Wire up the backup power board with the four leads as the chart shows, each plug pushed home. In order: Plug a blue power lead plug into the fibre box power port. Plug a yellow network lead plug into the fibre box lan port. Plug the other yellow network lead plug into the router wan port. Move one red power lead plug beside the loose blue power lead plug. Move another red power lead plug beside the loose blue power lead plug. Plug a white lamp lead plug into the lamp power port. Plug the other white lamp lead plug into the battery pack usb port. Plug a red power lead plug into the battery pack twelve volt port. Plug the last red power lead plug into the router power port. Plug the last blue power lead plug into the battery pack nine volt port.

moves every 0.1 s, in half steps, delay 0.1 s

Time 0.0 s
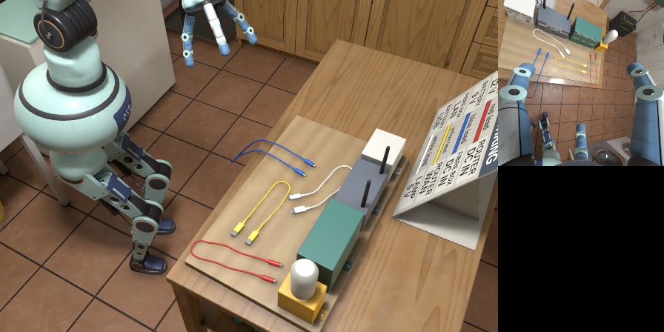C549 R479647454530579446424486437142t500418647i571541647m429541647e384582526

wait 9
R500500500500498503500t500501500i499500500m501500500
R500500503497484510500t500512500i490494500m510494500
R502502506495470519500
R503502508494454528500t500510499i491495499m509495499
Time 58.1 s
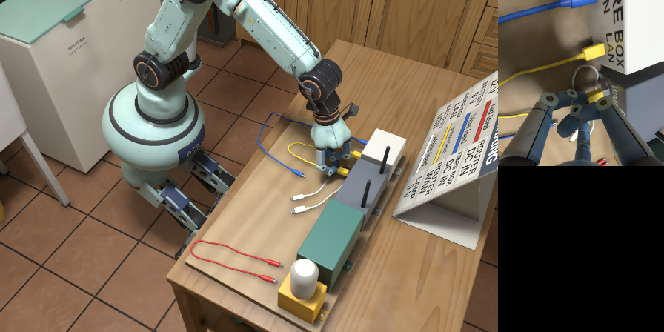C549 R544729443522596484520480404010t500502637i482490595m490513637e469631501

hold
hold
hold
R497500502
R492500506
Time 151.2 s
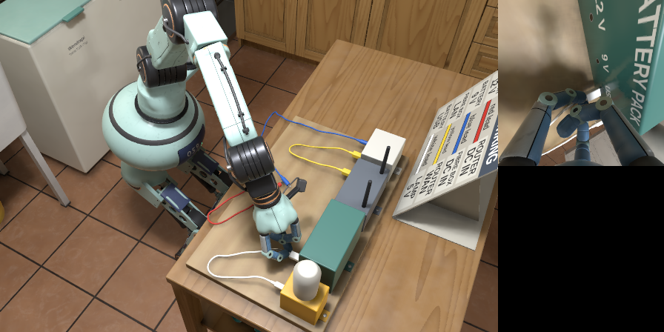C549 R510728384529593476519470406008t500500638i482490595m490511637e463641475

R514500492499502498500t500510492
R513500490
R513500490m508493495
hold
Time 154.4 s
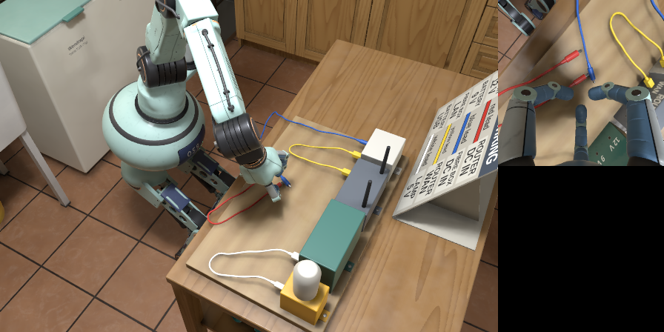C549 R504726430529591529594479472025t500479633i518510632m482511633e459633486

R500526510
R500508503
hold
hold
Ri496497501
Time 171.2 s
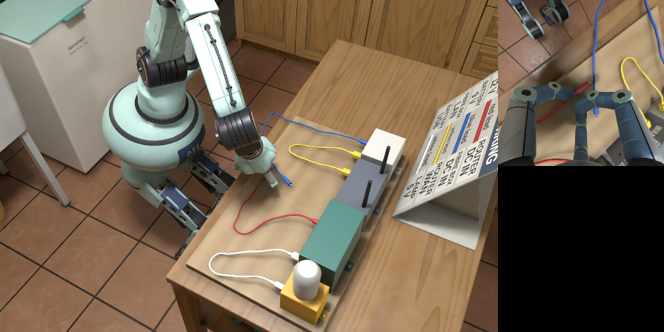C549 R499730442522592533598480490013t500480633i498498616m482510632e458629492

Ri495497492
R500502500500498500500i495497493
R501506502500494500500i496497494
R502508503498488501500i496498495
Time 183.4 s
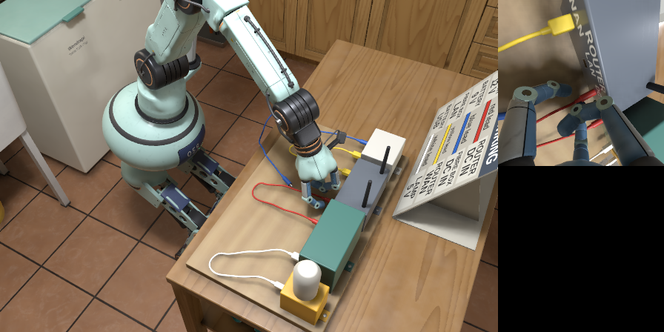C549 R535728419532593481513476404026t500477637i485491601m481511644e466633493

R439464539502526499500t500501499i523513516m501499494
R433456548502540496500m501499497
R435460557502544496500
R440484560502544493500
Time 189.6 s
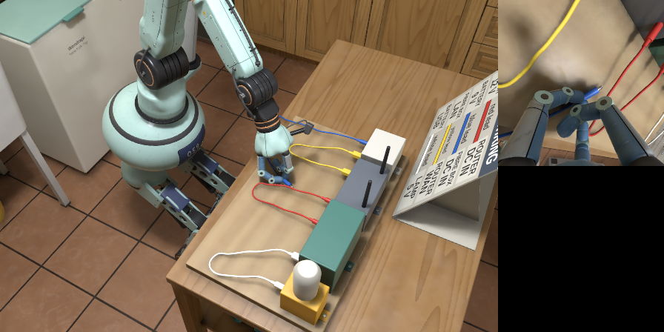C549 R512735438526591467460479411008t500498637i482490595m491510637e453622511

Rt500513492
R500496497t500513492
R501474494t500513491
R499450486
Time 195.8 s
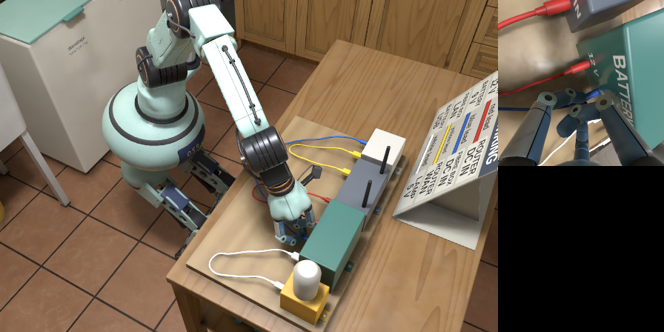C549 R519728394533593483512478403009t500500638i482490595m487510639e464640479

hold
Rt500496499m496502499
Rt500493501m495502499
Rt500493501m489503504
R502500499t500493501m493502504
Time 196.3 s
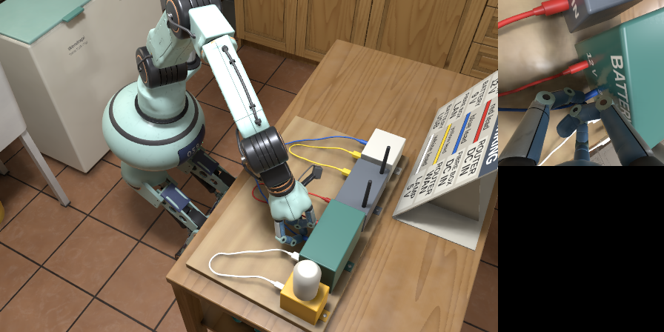C549 R520728393534593483512478403012t500497638i482490595m485511638e464640478

Rt500493501m500498502
Rt500493501m504497502
Rt500493500m504497501
Rt500493501m503498502
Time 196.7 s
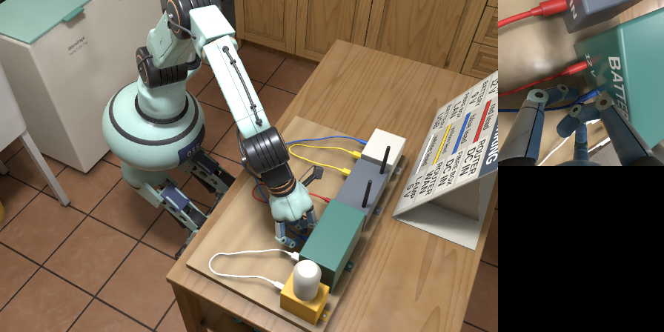C549 R520728393534593483512478403021t500488639i482490595m481511642e464640478

Rt500493500m501500502
Rt500493500m500500502
Rt500494500m500500502
Rt500497499m499501502
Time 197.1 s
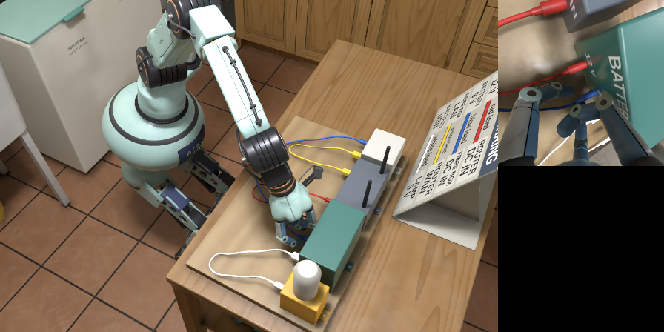C549 R520728393534593483512478403025t500479640i482490595m482510644e464640478

R496498501t500502494i509505516m500500493
R480482511t500504493i530517533m499501489
R462462523i530517532m499501490
R443442535i522513519m499500494
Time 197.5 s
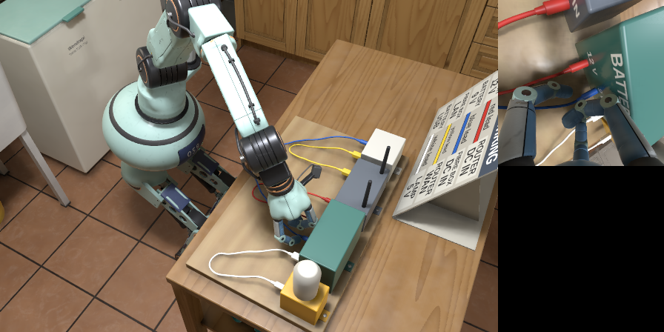C549 R518726394534593483512478403018t500479635i491495611m483510639e463638480

R434430539i515509509
R431422539501500502500i508505504
R433420541
R433418541
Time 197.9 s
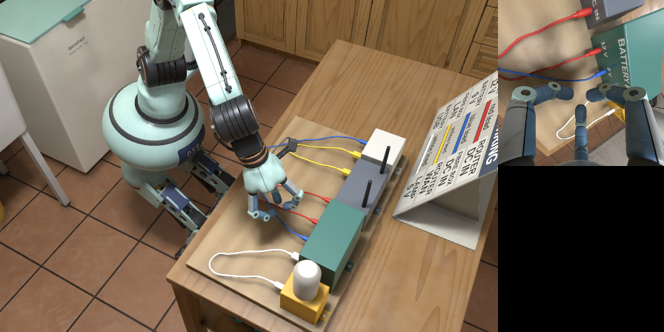C549 R505712402534592482512477403023t500480633i516509632m482510633e455629492

R436418538
R451434529
R469458519
R485480507
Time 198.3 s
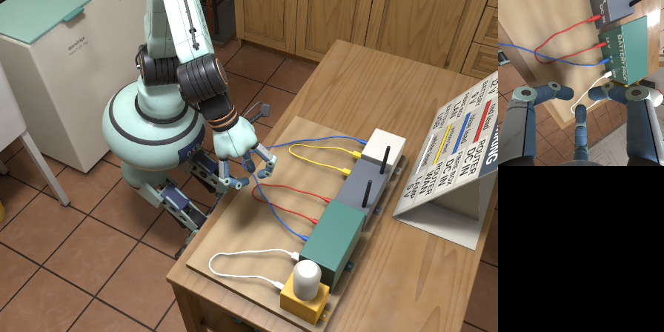C549 R492695410534592482512477403025t500480633i518510632m482510633e449623504

R496494501
hold
hold
hold
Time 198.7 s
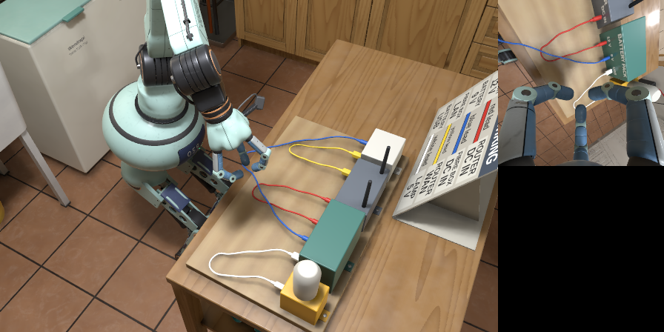C549 R490693411533593483512478403025t500480633i518510632m482510633e449622506

hold
hold
hold
hold
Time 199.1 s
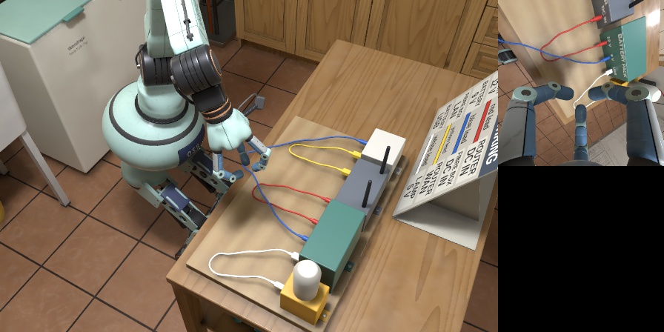C549 R490693411533593483513478403025t500480633i518510632m482510633e449622506

hold
hold
hold
hold
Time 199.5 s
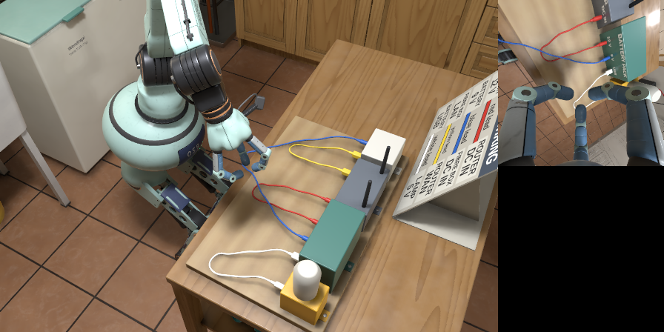C549 R490693411533593483513478403025t500480633i518510632m482510633e449622506

done
